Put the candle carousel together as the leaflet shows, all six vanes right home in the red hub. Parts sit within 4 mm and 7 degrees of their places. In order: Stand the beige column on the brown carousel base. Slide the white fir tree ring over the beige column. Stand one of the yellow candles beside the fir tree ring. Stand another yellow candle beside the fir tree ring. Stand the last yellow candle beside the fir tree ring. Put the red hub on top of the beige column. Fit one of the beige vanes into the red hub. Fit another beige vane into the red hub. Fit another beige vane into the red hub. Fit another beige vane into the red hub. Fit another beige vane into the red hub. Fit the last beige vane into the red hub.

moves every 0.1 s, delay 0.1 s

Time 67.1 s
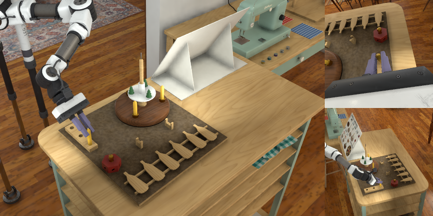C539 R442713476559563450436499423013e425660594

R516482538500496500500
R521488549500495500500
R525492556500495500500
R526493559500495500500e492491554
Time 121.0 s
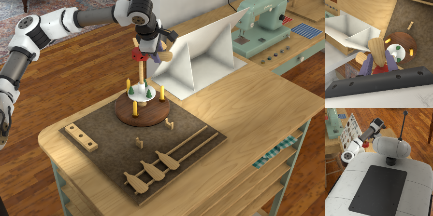C539 R499668525523589540483544412034e400644517

hold
hold
R500500500500500500512
hold
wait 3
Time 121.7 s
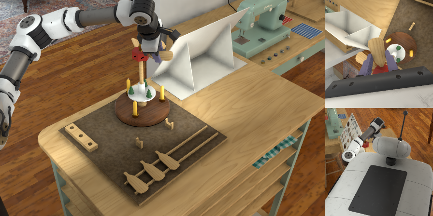C539 R500668525522589541486544411034e401643517

hold
hold
hold
R499495498
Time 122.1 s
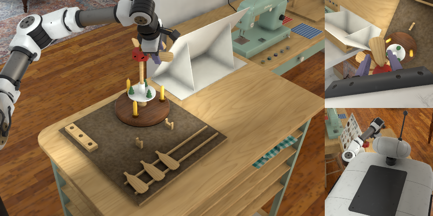C539 R500668525522589541486544411046e401643517

R498492494500501500503
R498493487499502501500
R499498478497504503500
R502511467495507505500
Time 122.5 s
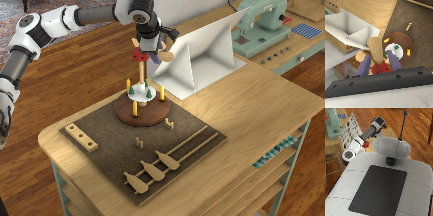C539 R499666521522589539484543411046e401642516

R504526459494510506500e513514502
R506537454493513507500e516519502
R508543452492514508500e515510499
R508546450492514508500e518508497
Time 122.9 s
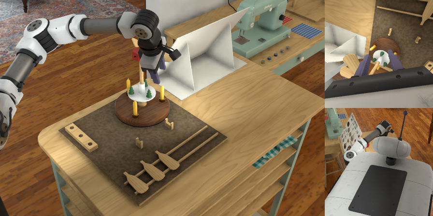C539 R501677504519594528466533412049e406646517

R508547449491514508500e523516497
R508547449491514508500
R508546451491514508500
R507545452492514508500
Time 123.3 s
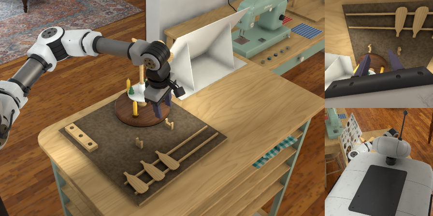C539 R504698482511599513445517418049e416653515

R506544454492513507500
R505540462494511506500
R504535472495508505500
R503525484
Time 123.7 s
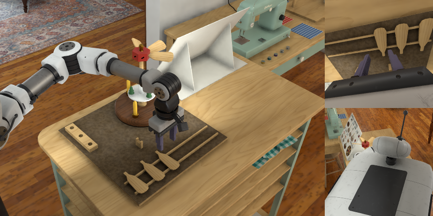C539 R506716464502600502430503429049e427663511

R501516494498502501500
R500507498
hold
hold
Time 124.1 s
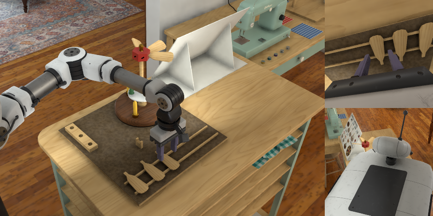C539 R507722461500600500428500431049e430668510

hold
R500503500
R500508500
R500514500
R500517500
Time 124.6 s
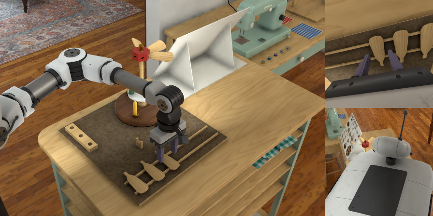C539 R507724461500600500428500431049e430668510

R500515500
R500510500
hold
R500501500
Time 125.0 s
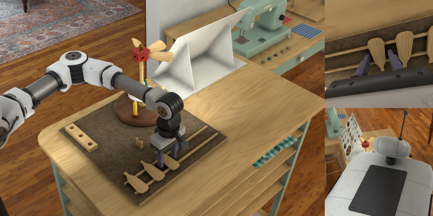C539 R507729461500600500428500431049e430671510

R500500500500500500460
R500500500500500500460
R500500500500500500460
hold
R500500500500500500465
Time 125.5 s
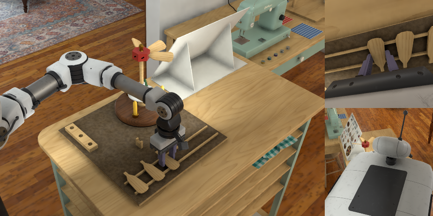C539 R507730461500600500428500431034e430671510

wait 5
R500495501
R499488502500500499500
R497477506500502497500
R495467512501505496500
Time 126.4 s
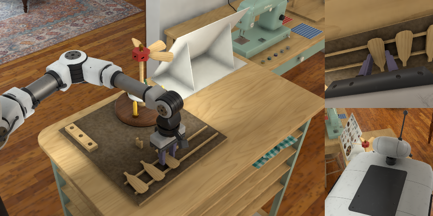C539 R507727461501600500428500431034e429670511

R492457522501508493500e475484512
R489452529502510490500e466486515
R487450534502511488500
R486448536502512487500
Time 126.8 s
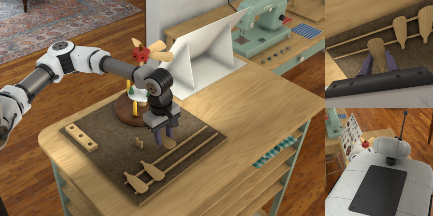C539 R503710470511599501421509439034e419664515

R485447537503513486500
R486447538503513486500
R486448537503513487500
R486450536502512488500
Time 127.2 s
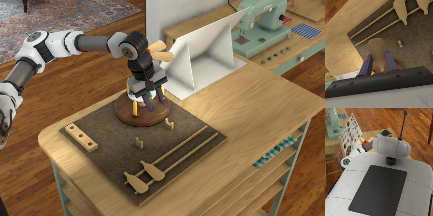C539 R497687486531595500415528455034e400659521

R487459535502510489500
R489469533501508491500
R491482529501505495500
R493493524501502497500
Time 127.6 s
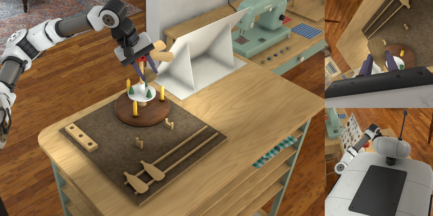C539 R492669501546589497415543469034e387660522

R496499516
R498501510
hold
hold
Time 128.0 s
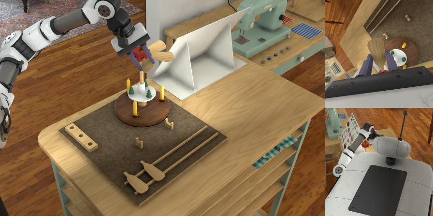C539 R490667508549587497416546471034e383661523

R500500500
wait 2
R500500501
R500500501500499501500
R500500502
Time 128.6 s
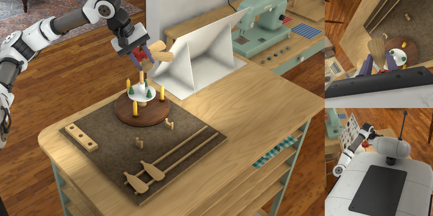C539 R490668509548587497416546471034e383661523

R499500502
R499501503
R499501504
R499501505
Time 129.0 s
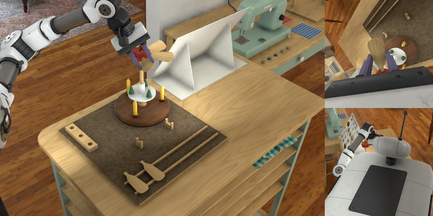C539 R489668510548588497416545471034e383661523

R498501506
R498501506
R499501506
R499502505
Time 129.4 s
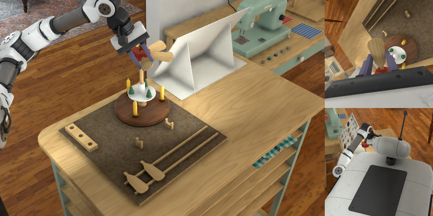C539 R489668512548588497416545471034e382662523

R499502504
hold
hold
hold
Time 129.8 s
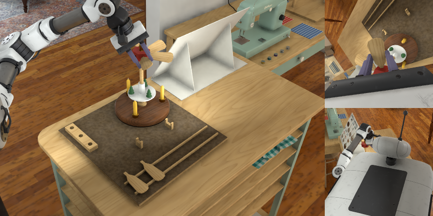C539 R488669514548588497416545471034e382662523

R502500501500496500500
R505500502500491500500
R509500504500483500500
R512500506500475500500
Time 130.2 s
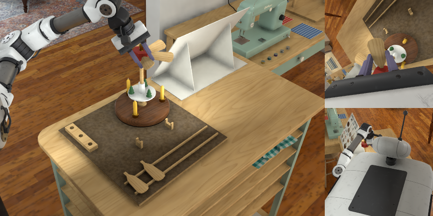C539 R490669514548588502419545463034e382661523

R515500509500469500500e514482497
R515500512500465500500e519481496
R514500515500464499500
R511500516501465499500
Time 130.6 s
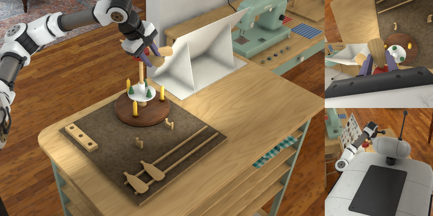C539 R496669519542588523445544430034e388653521

R508500515501468500500
R506500514500472500500
R504500511500479500500
R502500507500487500500
